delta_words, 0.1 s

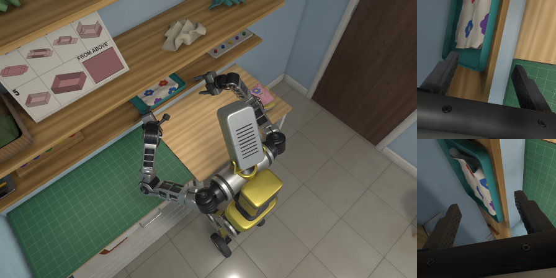R -80 1044 926, -81 50 30, 35 83 -43, 72. L -296 1044 739, -15 50 85, 36 83 -43, 71. Base. Camera 2303, -2 86 50, 100 3 0

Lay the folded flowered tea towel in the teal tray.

R right 34 down 10 near 28 tipnear 1 ccw 1 tipright 1 open 19 L right 26 down 10 near 34 tipnear 1 cw 1 tipright 1 open 19 B500500500
